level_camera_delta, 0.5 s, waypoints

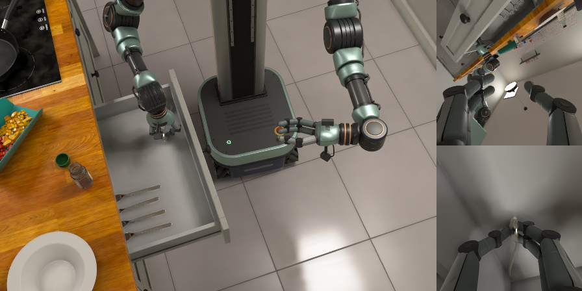R -255 1483 811, 5 100 0, -100 5 3, 1, tips 0 -7 141, 12 11 144, -12 11 145. L 108 1207 654, -99 7 9, -12 -57 -81, 50, tips 0 34 146, 12 -33 147, -12 -33 147. Camera 2265, -5 89 46, 100 6 0

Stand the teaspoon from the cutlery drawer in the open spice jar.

R513497504500500500499t500510495i500488496m500488495 L500500500500500500501t500500500i500500500m500500500
